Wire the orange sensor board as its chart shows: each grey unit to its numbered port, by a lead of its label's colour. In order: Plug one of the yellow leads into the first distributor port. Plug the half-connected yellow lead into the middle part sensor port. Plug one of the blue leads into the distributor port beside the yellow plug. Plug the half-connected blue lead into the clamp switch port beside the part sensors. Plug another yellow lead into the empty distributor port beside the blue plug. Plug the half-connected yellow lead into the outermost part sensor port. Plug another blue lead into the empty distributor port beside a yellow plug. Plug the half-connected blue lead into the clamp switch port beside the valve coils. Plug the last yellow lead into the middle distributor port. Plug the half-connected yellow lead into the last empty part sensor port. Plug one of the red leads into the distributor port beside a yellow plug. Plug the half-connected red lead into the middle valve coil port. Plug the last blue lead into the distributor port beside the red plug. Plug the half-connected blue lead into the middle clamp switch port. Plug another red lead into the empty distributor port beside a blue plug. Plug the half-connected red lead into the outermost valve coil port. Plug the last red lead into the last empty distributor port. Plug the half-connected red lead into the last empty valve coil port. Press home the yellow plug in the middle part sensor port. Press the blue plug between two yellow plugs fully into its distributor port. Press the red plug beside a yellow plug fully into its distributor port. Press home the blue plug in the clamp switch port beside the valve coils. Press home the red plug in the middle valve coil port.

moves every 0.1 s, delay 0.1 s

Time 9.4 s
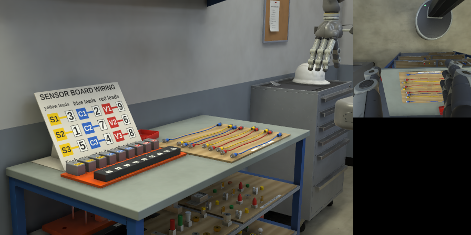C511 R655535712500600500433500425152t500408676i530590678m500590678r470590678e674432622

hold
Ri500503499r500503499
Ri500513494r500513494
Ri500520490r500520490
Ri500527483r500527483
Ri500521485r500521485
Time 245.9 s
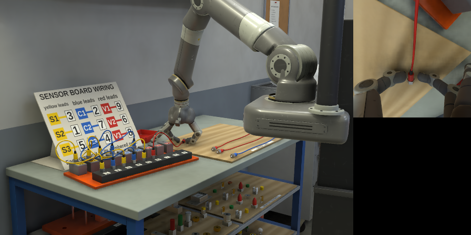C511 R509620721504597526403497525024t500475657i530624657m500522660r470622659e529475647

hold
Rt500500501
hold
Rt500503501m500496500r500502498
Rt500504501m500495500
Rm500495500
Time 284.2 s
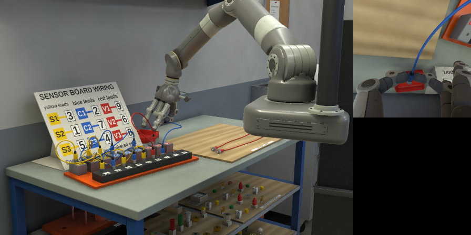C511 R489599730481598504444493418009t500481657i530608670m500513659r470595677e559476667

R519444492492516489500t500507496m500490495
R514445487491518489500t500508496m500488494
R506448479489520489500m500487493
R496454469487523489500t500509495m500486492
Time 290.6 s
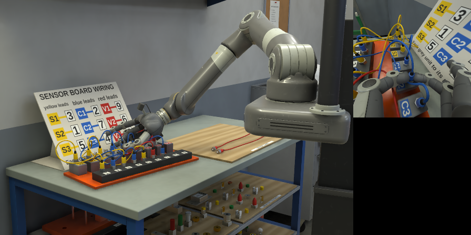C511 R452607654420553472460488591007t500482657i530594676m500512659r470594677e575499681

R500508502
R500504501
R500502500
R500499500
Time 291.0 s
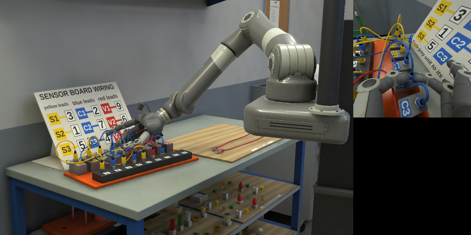C511 R452606654421554472460488591007t500482657i530594676m500512659r470594677e575498681

hold
hold
Rt500508496m500486493
Rt500505497i500508496m500492495r500508496
Rt500498499i500517491m500502498r500521488
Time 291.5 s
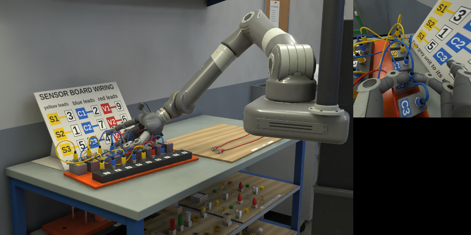C511 R452606654421554472460488591007t500482658i530594676m500512660r470594677e576498681

Rt500494500i500525485m500509500r500520488
Rt500493500i500517489m500510500r500516489
Rt500493501i500513489m500509501r500512490
Rt500495501m500504501r500509492
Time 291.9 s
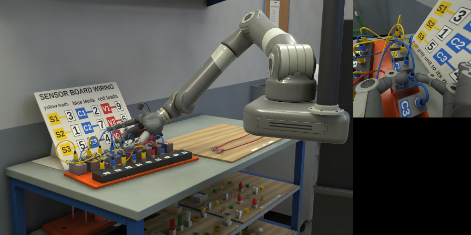C511 R452606654421554472460488591018t500478657i530618663m500520659r470615665e576498681

Rt500496501m500500501r500506495
R500499500m500499500
R501494501499499501500i500501500
R503489501497499501500
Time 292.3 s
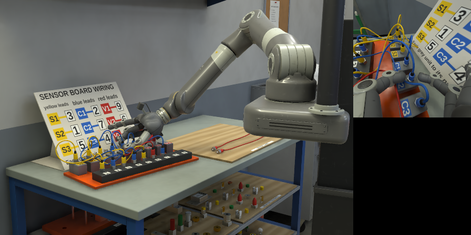C511 R452606654421554472460488591026t500473658i530624657m500523660r470625657e576498681

R504484502496499501500t500501500
R504480501495498502500t500502499
R504479502495497502500
R503479502495497502500t500502500
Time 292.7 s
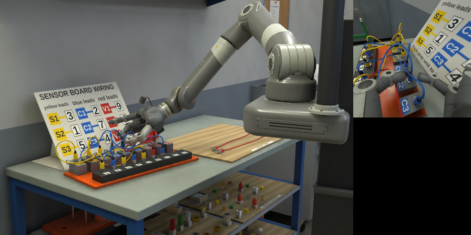C511 R454599654420551468458492590026t500473658i530625657m500523660r470625657e574490678

R502483502496497501500
R502488501497498501500t500501500
hold
R500499500
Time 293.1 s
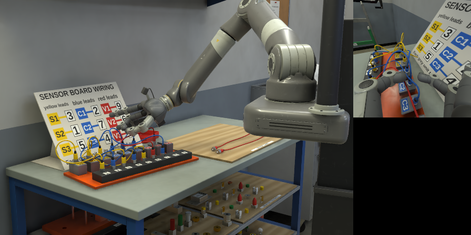C511 R455592655420547462455496589024t500475658i530625657m500523660r470625657e573483674

hold
hold
R499491504499497501500
R498481509498495501500
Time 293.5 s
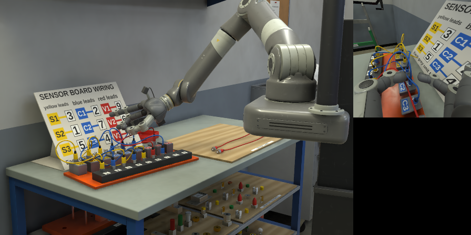C511 R455591655420547462455496589024t500475658i530625657m500523660r470625657e573483674

R499469513499492498500
R502461515501489494500
R508455514506490487500e489455466
R514454514512493481500e498451459
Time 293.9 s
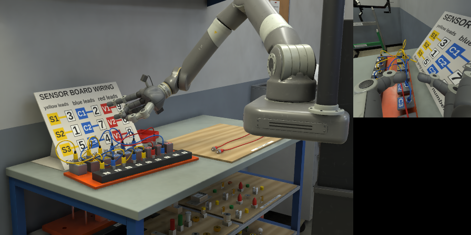C511 R455579660427549452445499584024t500475658i530624657m500523660r470625657e567472667

R519459513515501478500e502449453
R521468513515511477500e503451448
R523477513513518478500e499456444
R529487514510525480500e495464443
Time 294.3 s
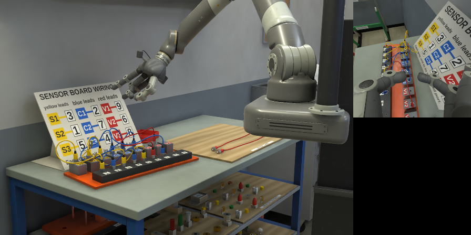C511 R463562666445576466447500585024t500475658i530624657m500523660r470625657e568451648

R534495516508530481500e494472448
R538503518505533484500
R541509519503535487500
R544515520501537489500
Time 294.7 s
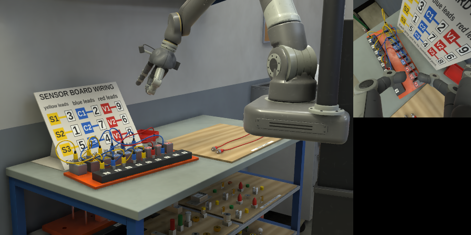C511 R478560674461592495488500599024t500475658i530624657m500523660r470625657e566438626

R546519520499540490500
R548522520498542490500
R548525520496542491500
R547527518495542491500
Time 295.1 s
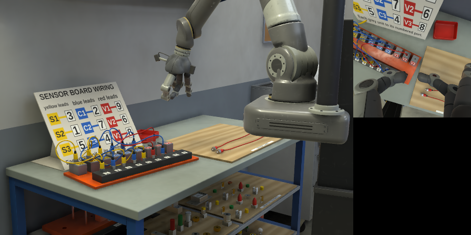C511 R498568683477597512546500589024t500475658i530624657m500523660r470625657e563436619

R546530516493543491500
R543532514492543492500
R542535512490543494500
R540536510489542496500e485522532
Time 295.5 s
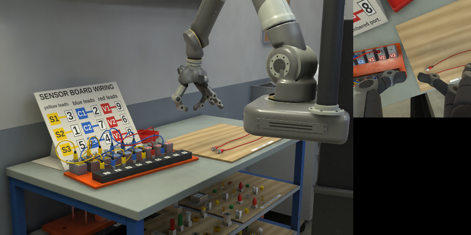C511 R518580690496600509590499543024t500475658i530624657m500523660r470625657e555441624

R538537509488541498500e492524536
R534534507488538499500e497524536
R529529505490532501500
R522521504493524502500
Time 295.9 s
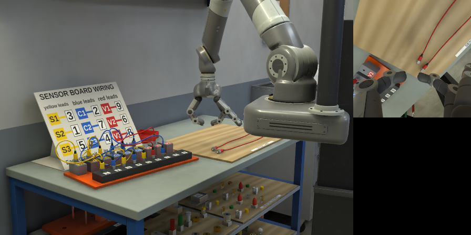C511 R535596693500600491598498481024t500475658i530624657m500523660r470625657e551451639

R513513502496515502500
R507507501498508501500
R503504500499504500500
R502502500
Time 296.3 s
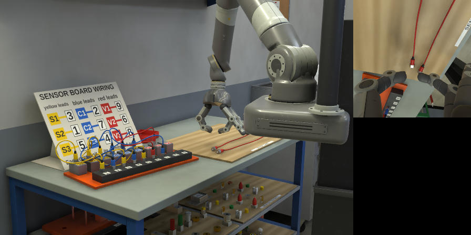C511 R541603695495599484590498456024t500475658i530624657m500523660r470625657e553456647

R501501500500501500500
hold
hold
hold
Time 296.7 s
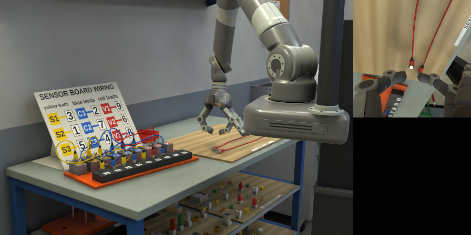C511 R542603695494598483589497454024t500475658i530624657m500523660r470625657e553456647

R500507500498500501500
R501514500497501502500
R501521500496502503500
R501523500495503503500
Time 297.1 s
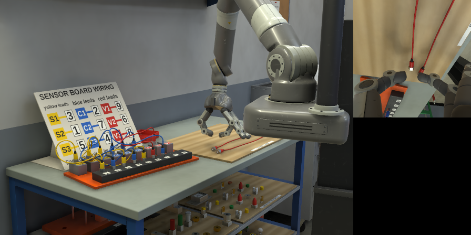C511 R542608695492598480588498453024t500475658i530624657m500523660r470625657e553459650

R501522499
R500519500499501501500
R500515500
R501512499
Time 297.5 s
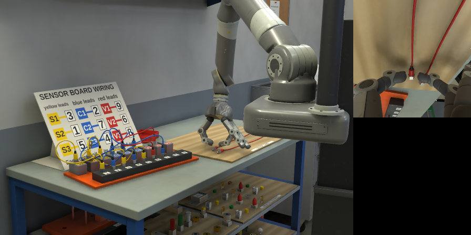C511 R542617694489597476587497451024t500475658i530624657m500523660r470625657e553466657

R500509500
R500507500
Ri500502498
hold
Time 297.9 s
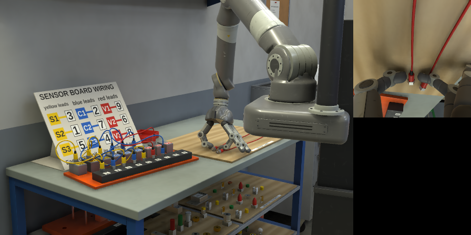C511 R542620694489597476587498451024t500476657i530625657m500522660r470625657e553469659

R500502500
hold
Rt500503501i500499500m500496500
hold
Rt500504501m500496501
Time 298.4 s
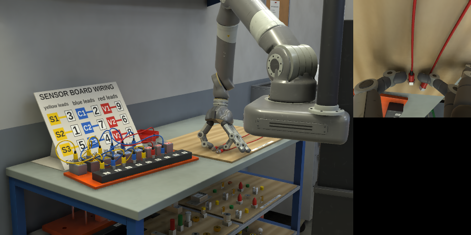C511 R542620694489597477587498451022t500476657i530625657m500522660r470625657e553469659

Rt500503501m500496501
Rt500503501m500495500
Rt500503501m500495500
Rt500503500m500495500
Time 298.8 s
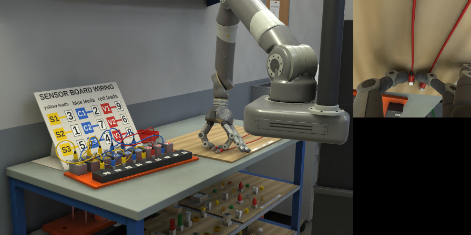C511 R542620694490597477587497451013t500480657i530623658m500516660r470625657e553469659

Rt500499500m500499499
R500503499t500503499i500500501m500493497r500498502
Rt500506497i500496503m500488494r500494505
Rt500509496i500492507m500485492r500492507
